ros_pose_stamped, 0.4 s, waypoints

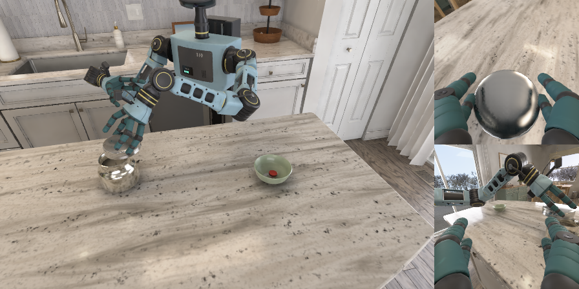R 477 -38 181, 5 100 -7, 100 -5 -5, 112, tips 19 -66 131, 19 66 131, -19 66 131, -19 -66 131. L 689 140 161, 71 -27 -65, -35 -94 -1, 92, tips 19 54 131, 19 -54 131, -19 -56 131, -19 57 131. Camera 1033 726 592, -66 -45 -60, -55 84 -2
right_pose: {position: {x: 0.4773, y: -0.0384, z: 0.1813}, orientation: {x: -0.543, y: -0.491, z: -0.480, w: 0.483}}
right_gripper: {position: 0.1117}
right_thumb: {thumb_x: 0.0186, thumb_y: -0.0658, thumb_z: 0.1312}
right_index: {index_x: 0.0186, index_y: 0.0657, index_z: 0.1312}
right_middle: {middle_x: -0.0186, middle_y: 0.0657, middle_z: 0.1312}
right_ring: {ring_x: -0.0186, ring_y: -0.0657, ring_z: 0.1312}
left_pose: {position: {x: 0.6885, y: 0.1404, z: 0.1613}, orientation: {x: 0.893, y: -0.164, z: 0.413, w: 0.073}}
left_gripper: {position: 0.0916}
left_thumb: {thumb_x: 0.0186, thumb_y: 0.0542, thumb_z: 0.1312}
left_index: {index_x: 0.0186, index_y: -0.0536, index_z: 0.1314}
left_middle: {middle_x: -0.0186, middle_y: -0.0564, middle_z: 0.1307}
left_ring: {ring_x: -0.0186, ring_y: 0.0568, ring_z: 0.1306}

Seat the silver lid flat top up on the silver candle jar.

right_pose: {position: {x: 0.4770, y: -0.0384, z: 0.1814}, orientation: {x: -0.542, y: -0.491, z: -0.480, w: 0.484}}
left_pose: {position: {x: 0.7119, y: 0.1230, z: 0.1438}, orientation: {x: 0.893, y: -0.164, z: 0.413, w: 0.074}}
left_thumb: {thumb_x: 0.0185, thumb_y: 0.0545, thumb_z: 0.1310}
left_index: {index_x: 0.0186, index_y: -0.0544, index_z: 0.1315}
left_middle: {middle_x: -0.0186, middle_y: -0.0104, middle_z: 0.1277}
left_ring: {ring_x: -0.0186, ring_y: 0.0113, ring_z: 0.1281}
